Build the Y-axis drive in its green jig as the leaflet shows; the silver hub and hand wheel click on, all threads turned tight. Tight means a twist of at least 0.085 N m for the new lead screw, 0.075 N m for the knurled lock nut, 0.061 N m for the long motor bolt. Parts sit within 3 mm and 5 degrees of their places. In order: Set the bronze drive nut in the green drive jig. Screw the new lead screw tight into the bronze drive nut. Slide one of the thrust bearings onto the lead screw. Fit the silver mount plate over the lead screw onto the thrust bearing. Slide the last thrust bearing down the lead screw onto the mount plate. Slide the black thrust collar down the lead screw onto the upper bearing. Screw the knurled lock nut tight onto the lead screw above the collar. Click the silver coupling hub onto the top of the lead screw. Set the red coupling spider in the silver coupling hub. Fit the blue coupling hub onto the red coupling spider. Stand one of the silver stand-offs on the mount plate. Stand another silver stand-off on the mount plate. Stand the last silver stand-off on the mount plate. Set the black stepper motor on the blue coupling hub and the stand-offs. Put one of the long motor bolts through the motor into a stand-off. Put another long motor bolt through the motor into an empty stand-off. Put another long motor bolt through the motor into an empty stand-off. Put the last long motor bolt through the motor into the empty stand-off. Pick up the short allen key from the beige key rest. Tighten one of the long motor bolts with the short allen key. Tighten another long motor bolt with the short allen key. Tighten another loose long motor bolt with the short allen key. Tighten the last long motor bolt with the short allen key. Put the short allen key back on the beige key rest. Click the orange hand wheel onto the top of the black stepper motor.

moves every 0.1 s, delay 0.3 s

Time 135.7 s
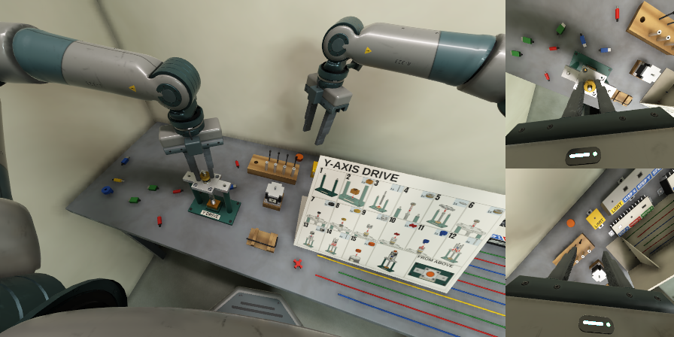C550 R549596367500600500536500407060e616530315 L466603332500600500599500516026e383521330 E509550

L500500499499569500500
L500499499500569500500
L500499498500566500500e499507501
L500499498500547500500
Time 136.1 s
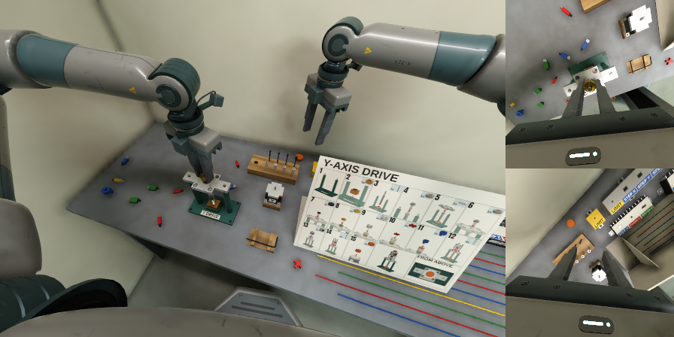C550 R549596367500600500536500407060e616530315 L466603332500600500584500446026e382524330 E509550

L500499499500525500513
hold
hold
L501499499
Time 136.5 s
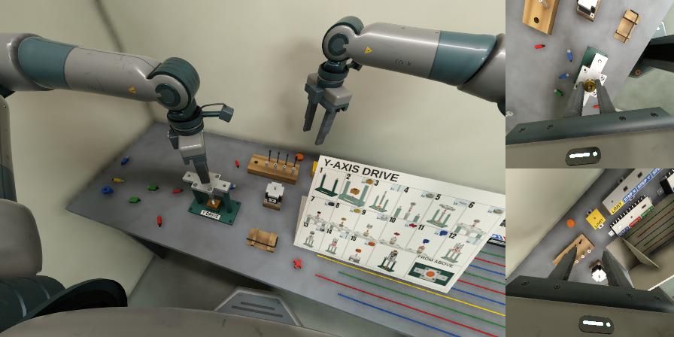C550 R549596367500600500536500407060e616530315 L466603332500600500521500402026e382526330 E509550

L501499499500496500500
L501499499500476500500
L501499499500454500500e503497501
L500499499500438500500
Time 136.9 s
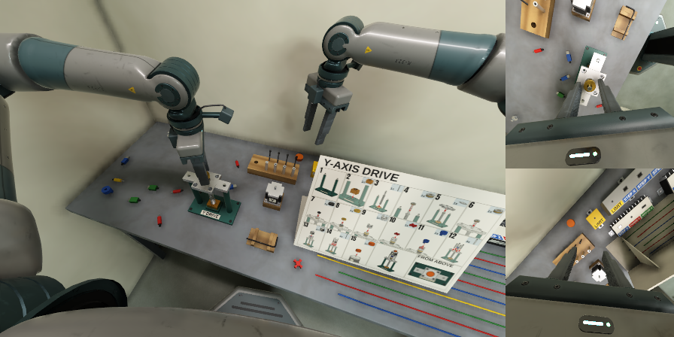C550 R549596367500600500536500407060e616529315 L466603332500600500517500401039e382526331 E509550

L500499499500432500500e502492499
L500500498500430500500
L501499499500430500500
L501499499500429500500e503493500
